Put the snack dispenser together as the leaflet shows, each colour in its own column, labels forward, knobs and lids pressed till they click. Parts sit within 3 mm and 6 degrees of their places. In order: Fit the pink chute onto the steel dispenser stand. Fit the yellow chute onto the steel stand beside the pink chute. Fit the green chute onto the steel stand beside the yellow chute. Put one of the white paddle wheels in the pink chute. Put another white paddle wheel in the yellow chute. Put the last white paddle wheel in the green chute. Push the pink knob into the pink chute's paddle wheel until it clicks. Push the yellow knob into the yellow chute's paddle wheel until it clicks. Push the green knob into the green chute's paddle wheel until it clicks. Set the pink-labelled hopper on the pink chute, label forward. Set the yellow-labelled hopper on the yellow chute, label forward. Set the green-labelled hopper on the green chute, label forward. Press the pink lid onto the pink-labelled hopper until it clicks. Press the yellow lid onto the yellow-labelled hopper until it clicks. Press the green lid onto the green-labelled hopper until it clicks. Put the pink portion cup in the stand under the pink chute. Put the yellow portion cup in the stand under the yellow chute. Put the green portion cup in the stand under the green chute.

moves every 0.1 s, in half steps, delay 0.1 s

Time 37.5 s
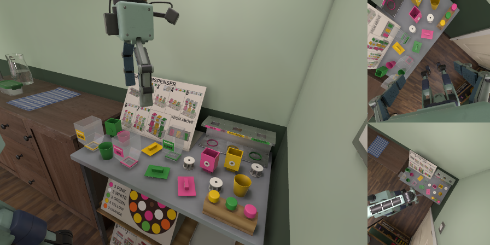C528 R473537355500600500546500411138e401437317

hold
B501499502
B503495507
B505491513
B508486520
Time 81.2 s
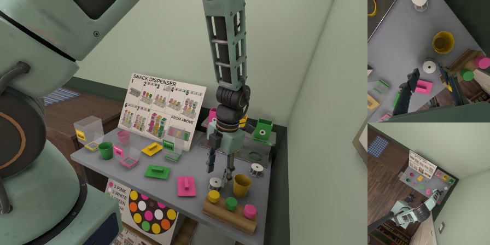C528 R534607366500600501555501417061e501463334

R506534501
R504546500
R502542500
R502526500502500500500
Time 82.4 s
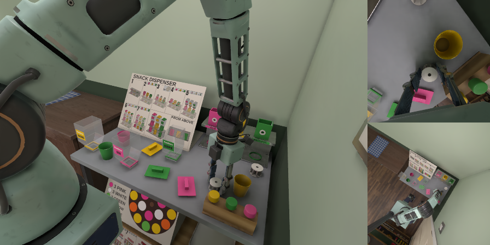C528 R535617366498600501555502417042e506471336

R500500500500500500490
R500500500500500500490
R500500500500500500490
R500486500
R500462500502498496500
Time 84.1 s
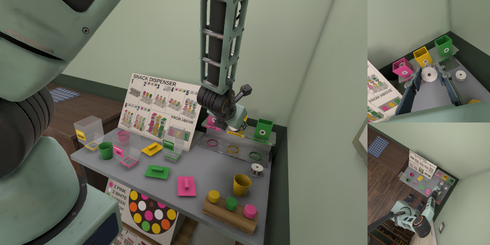C528 R553573404546550574581511442042e509462315

R536466574545486461500
R529490562542486464500
R519514542536488470500
R510530523524492479500
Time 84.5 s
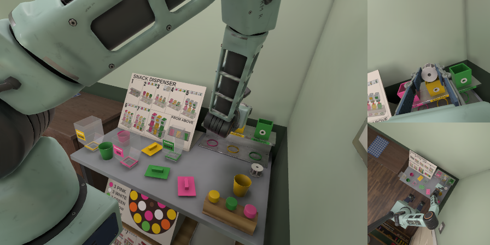C528 R561567419545508589589504455042e523483320

R501528510513496487500
hold
hold
hold
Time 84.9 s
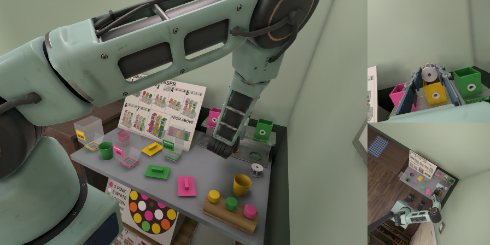C528 R561571420544499590590502456042e526491322

R500504500
R502508500500498500500
R502512500
R502512500
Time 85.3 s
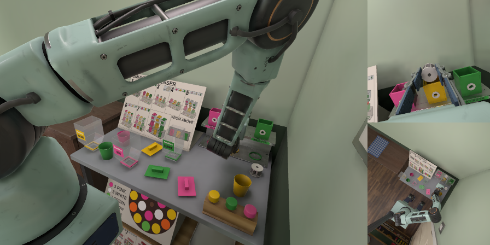C528 R561572420543500590590502457042e527492322

R500510500
R498510500
R498510500
R500510502
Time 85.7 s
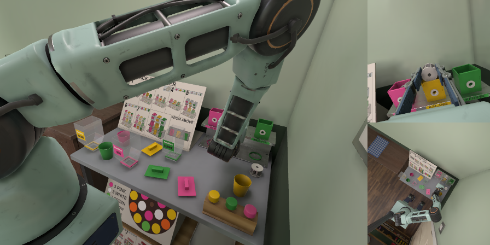C528 R561574420543500590590502457042e528494322

R500510500
R500510500
R500506500
hold
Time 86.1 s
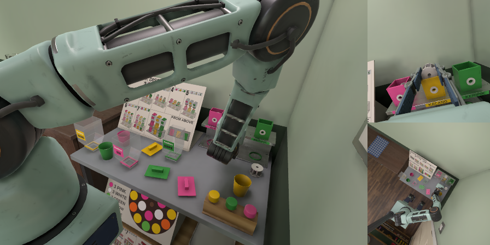C528 R561576421543500590590502457042e528496323

R500502500
hold
R500502500500500500516
hold
hold
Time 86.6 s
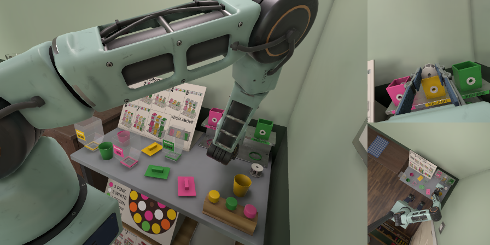C528 R561576421543499590590502457050e528496323

hold
hold
hold
R497482488500502502500
R495466473496504504500
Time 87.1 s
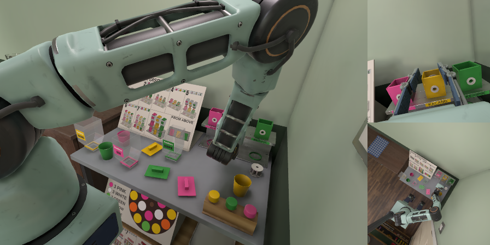C528 R561574419544500590590502456058e528495322

R501464454485512512503
R511482435473522523500
R517510415469528529500
R521534404467528529500
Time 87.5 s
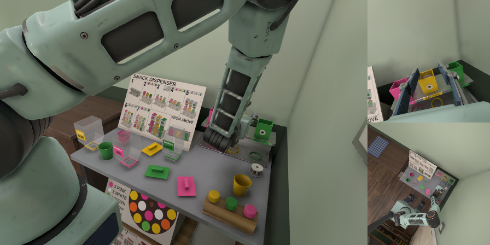C528 R563573403555525579581506442061e520476317

R523546400467528529500
R523552404467528529500
R521570422467528529500
R516588443467526527500
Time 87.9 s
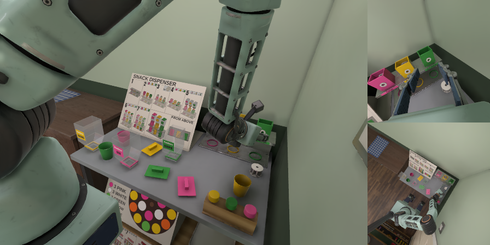C528 R568586385561554558566505425061e513466315

R514594467471522523500
R510590483476520519500
R507574495482514514500
R504550500489508509500
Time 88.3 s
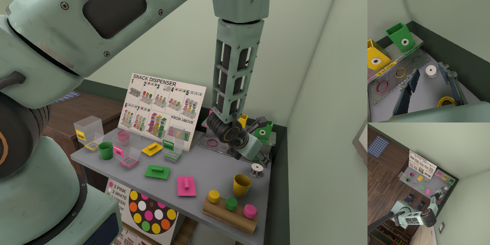C528 R569602382559569542557501418061e513472326

R502524500
R500508500498502502500
hold
hold
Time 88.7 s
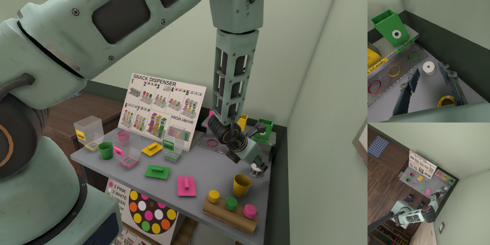C528 R570605382558571540556501417061e513474329

R504510504
R505522507502500500500
R509536509e524536503
R511542509e525542507
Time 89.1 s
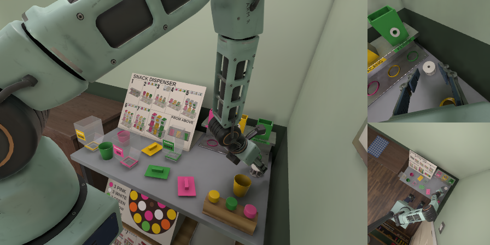C528 R571610383558571540555501417061e516478330

R509532509e517532508
R504518504e508518503
R500506502
R500502500
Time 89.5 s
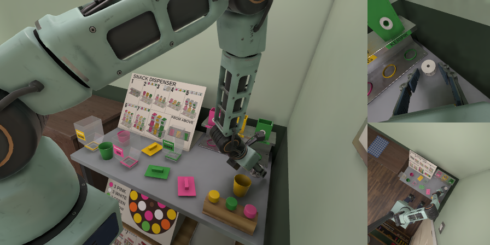C528 R572615385558571540555501417061e518483331

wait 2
R500500500500500500460
R500500500500500500460
R500500500500500500460
R500500500500500500460
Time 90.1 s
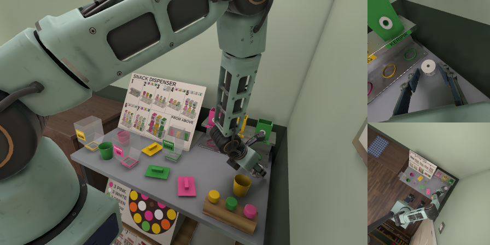C528 R572615385558571540556501417050e518483331

R500500500500500500460
R500500500500500500490
R500488500502502502490
R500468500504506504490
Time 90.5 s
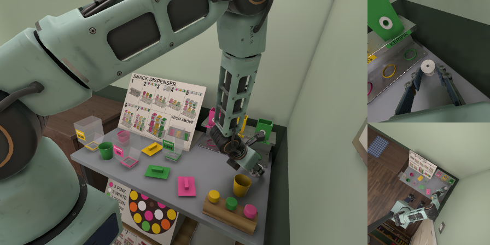C528 R572614385558571540555502417043e518482330

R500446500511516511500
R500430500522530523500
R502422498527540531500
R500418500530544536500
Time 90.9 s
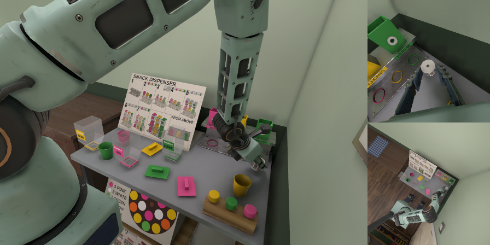C528 R572602385556573539540517410043e513470324

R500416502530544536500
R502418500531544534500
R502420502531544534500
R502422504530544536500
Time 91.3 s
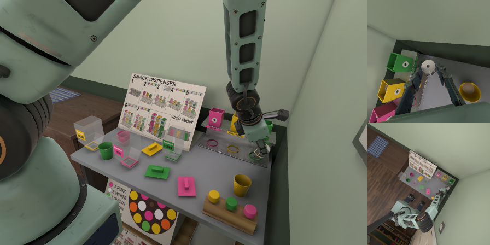C528 R572584384548579539501544410044e502457318

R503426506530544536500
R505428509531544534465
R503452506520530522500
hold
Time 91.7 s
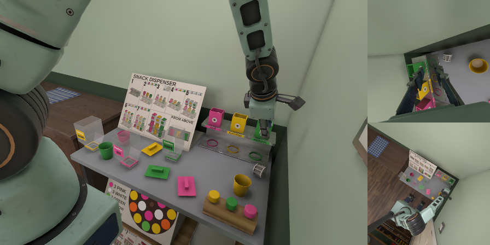C528 R572567386540581542460557428025e492451321

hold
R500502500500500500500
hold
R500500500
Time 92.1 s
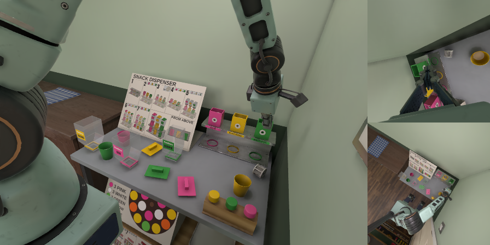C528 R572567386539582542459557429000e491451322

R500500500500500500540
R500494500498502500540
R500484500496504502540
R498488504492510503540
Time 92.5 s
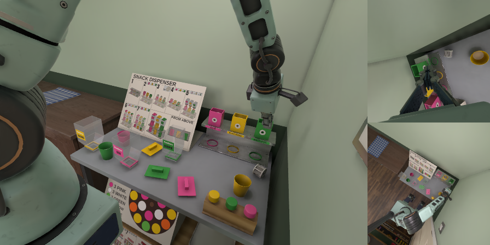C528 R572566386539582541457555429000e489450324

R497504506487518505540
R495532508481522504540
R495558510479526506539
R497580508477526506500
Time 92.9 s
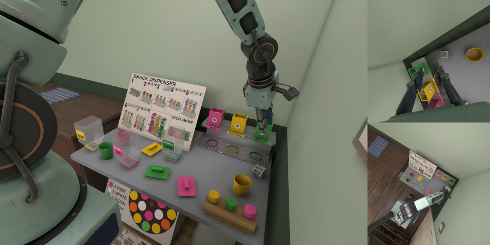C528 R571575387540589521442543431056e480456343

R500596504477524504500
R502598502482522502500
R502594500483520504500
R502574498488516503500
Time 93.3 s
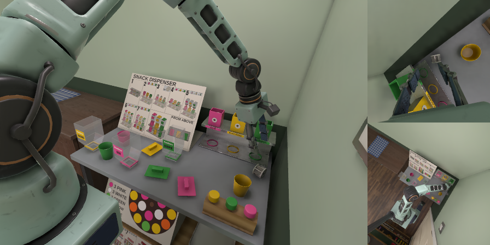C528 R571593388539592504431532435060e478475364

R502554498492512501500
R502532498496506502500
R500514500498502500500
hold
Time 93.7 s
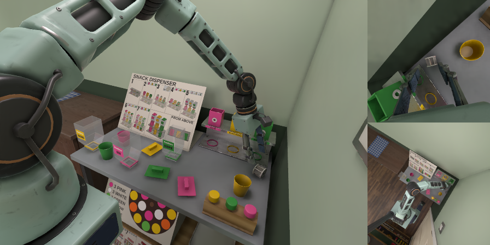C528 R572601387539592497427529438060e478484369

hold
R502500500
R504514498498500502500
R506532497496500502500
